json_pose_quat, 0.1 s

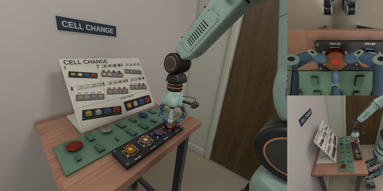R 293 -38 893, 1 0 -100, 50 86 1, 38, tips 0 -27 132, 25 14 132, -21 12 133. Base. Camera 27 396 1179, 67 -67 -31, -70 -71 3
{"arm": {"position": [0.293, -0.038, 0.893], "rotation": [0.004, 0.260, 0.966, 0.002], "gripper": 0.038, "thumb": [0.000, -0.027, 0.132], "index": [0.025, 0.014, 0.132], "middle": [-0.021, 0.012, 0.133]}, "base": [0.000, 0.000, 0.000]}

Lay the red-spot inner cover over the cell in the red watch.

{"arm": {"position": [0.294, -0.039, 0.891], "rotation": [0.003, 0.260, 0.966, 0.002], "gripper": 0.023, "thumb": [0.000, -0.025, 0.131], "index": [0.022, 0.013, 0.131], "middle": [-0.018, 0.010, 0.131]}}
